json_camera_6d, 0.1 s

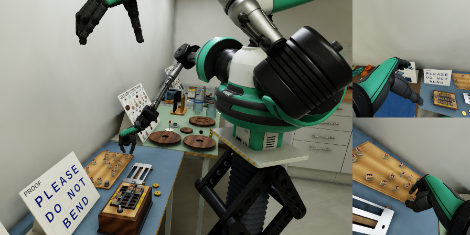R -231 159 1247, -4 95 29, -97 -11 22, 9, tips 15 30 125, 15 64 125, 7 44 74, -10 40 66, -21 39 60. L -135 -172 556, -17 78 60, 94 -5 34, 96, tips 15 12 123, 21 -106 124, 4 -106 125, -13 -107 122, -28 -104 102. Base. Camera 611, 6 -95 -31
{"right": {"position": [-0.231, 0.159, 1.247], "rotation": [-0.248, 0.274, -0.929, -0.968, -0.114, 0.225], "gripper": 0.009, "thumb": [0.015, 0.030, 0.125], "index": [0.015, 0.064, 0.125], "middle": [0.007, 0.044, 0.074], "ring": [-0.010, 0.040, 0.066], "little": [-0.021, 0.039, 0.060]}, "left": {"position": [-0.135, -0.172, 0.556], "rotation": [-0.294, -0.622, 0.726, 0.940, -0.052, 0.337], "gripper": 0.096, "thumb": [0.015, 0.012, 0.123], "index": [0.021, -0.106, 0.124], "middle": [0.004, -0.106, 0.125], "ring": [-0.013, -0.107, 0.122], "little": [-0.028, -0.104, 0.102]}, "base": [0.000, 0.000, 0.000]}

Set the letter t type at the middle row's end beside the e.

{"right": {"position": [-0.238, 0.156, 1.278], "rotation": [-0.256, 0.280, -0.925, -0.965, -0.126, 0.229], "gripper": 0.009, "thumb": [0.015, 0.030, 0.125], "index": [0.015, 0.063, 0.125], "middle": [0.007, 0.044, 0.074], "ring": [-0.010, 0.040, 0.066], "little": [-0.021, 0.039, 0.059]}, "left": {"position": [-0.135, -0.172, 0.556], "rotation": [-0.294, -0.621, 0.726, 0.940, -0.052, 0.337], "gripper": 0.096, "thumb": [0.015, 0.012, 0.123], "index": [0.021, -0.106, 0.124], "middle": [0.004, -0.106, 0.125], "ring": [-0.013, -0.107, 0.122], "little": [-0.028, -0.104, 0.102]}, "base": [0.000, 0.000, 0.000]}
